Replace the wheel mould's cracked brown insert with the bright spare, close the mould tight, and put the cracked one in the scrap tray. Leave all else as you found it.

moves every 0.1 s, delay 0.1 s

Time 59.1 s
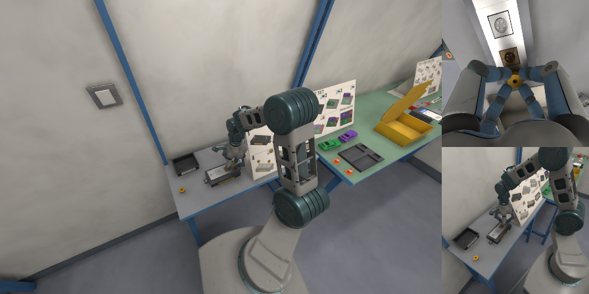C548 R519676378500600500571500570024t500479654i521500656m500522656r478500655e543561332

R499500500500560500500r505500498
R499500500501560500500m500495498
R500500500501560500500i496500498
R499500500500556500500e499500500
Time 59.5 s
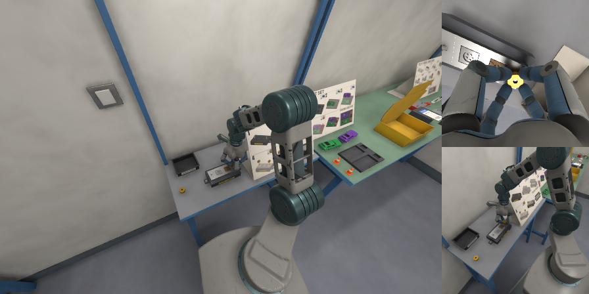C548 R519676378500600500599500489024t500479654i521500656m500522655r478500655e542559332

R499500501500536500500r505500498
hold
Rm500494498
hold
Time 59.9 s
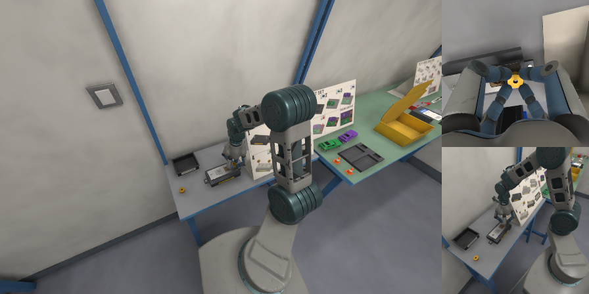C548 R519676378500600500586500448024t500479654i521500656m500522656r479500655e542559332

hold
Rt500499501i495500498m500495498r504500499
R499500500500497500500t500504499i487500495m500488495r511500496
R499500500500491500500t500509496i481500490m500481490r518500491
R499501501500483500500m500482491
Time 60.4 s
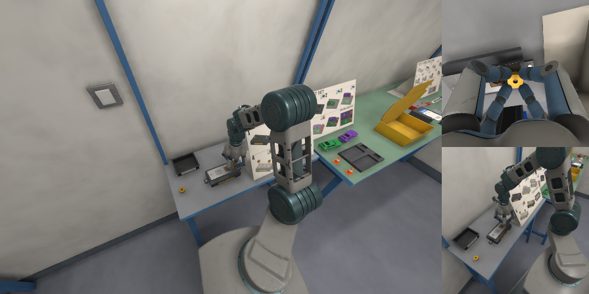C548 R519676378501600500587500451023t500479655i521500656m500521656r479500655e542559332

R499501501500465500500
R499500501500448500500i482500491
R499500501500440500500
R499501501500438501500
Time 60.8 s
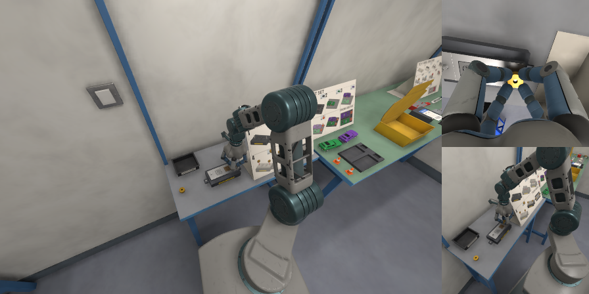C548 R519675378501600500600499505021t500480654i520500655m500520655r480500655e542560332

R499501500500437501500
R499501500500438500500
R499501500500438500500
R499501501500438500500e504504499
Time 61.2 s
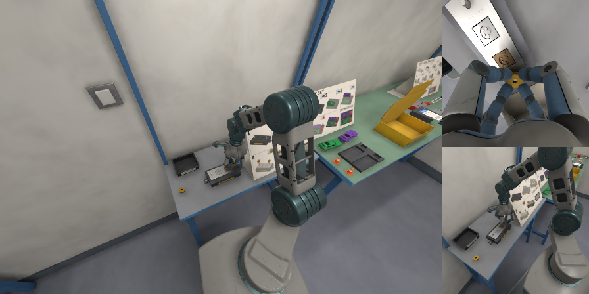C548 R519675378500600500559500581021t500480654i520500656m500520655r480500655e543560332

R499501501500438500500
R499500500500438500500
R499501500500438500500
R499501500500438500500
